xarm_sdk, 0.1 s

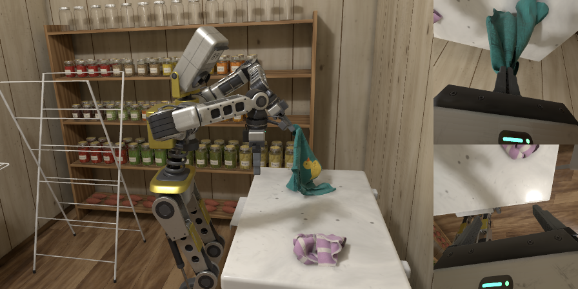R 348 -398 1112, 0 0 -100, 0 -100 0, 110. L 475 -46 1136, 62 -6 -79, 9 100 -1, 3. Base. Camera 388 -1528 1535, -14 94 -30, 99 13 -4
right.set_servo_cartesian([347.8, -398.5, 1112.2, -179.9, 0.0, 0.0])
right.set_gripper_position(850)
left.set_servo_cartesian([474.5, -46.3, 1135.6, -179.5, 38.3, 175.1])
left.set_gripper_position(22)
base.move(0.0, 0.0, 0.0)

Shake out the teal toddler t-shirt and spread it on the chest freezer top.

left.set_servo_cartesian([478.6, -38.3, 1178.5, -179.4, 39.4, 175.1])
left.set_gripper_position(8)
